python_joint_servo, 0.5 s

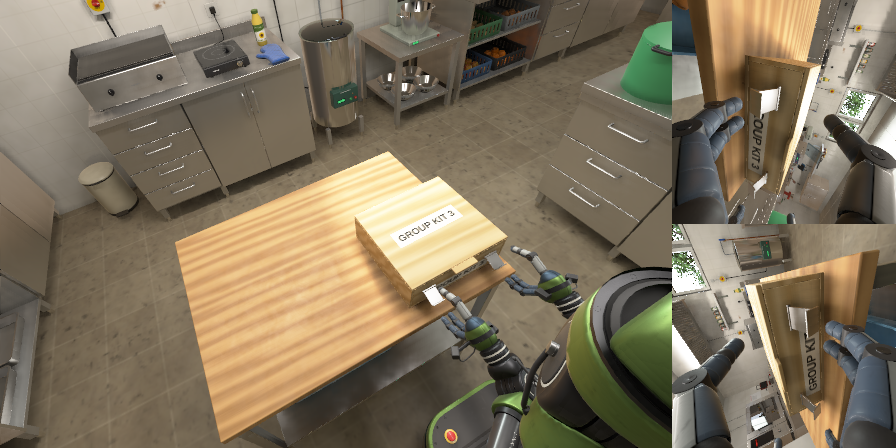R joints -56 -39 110 -121 -69 -56, 374 -135 113, 94 1 -34, -34 7 -94, 89, tips 0 -54 146, 12 53 147, -12 52 147. L joints -64 -35 109 -116 -75 -63, 372 106 113, 94 1 -34, 34 7 94, 90, tips 0 54 146, 12 -53 147, -12 -53 147. Torso joints 692. Base. Camera 120 471 952, 61 -22 -76, -46 -88 -11
right.servo_j([-0.976, -0.676, 1.925, -2.109, -1.202, -0.970])
right.gripper.move(0.089)
right.move_thumb(0.000, -0.054, 0.146)
right.move_index(0.012, 0.053, 0.147)
right.move_middle(-0.012, 0.052, 0.147)
left.servo_j([-1.125, -0.610, 1.899, -2.029, -1.317, -1.092])
left.gripper.move(0.090)
left.move_thumb(0.000, 0.054, 0.146)
left.move_index(0.012, -0.053, 0.147)
left.move_middle(-0.012, -0.053, 0.147)
torso.move(0.692)
base.move(0.000, 0.000, 0.000)

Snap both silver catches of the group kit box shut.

right.servo_j([-0.788, -0.620, 1.840, -2.229, -1.071, -0.833])
right.gripper.move(0.090)
right.move_thumb(0.000, -0.055, 0.146)
right.move_middle(-0.012, 0.053, 0.147)
left.servo_j([-0.985, -0.552, 1.811, -2.099, -1.213, -0.997])
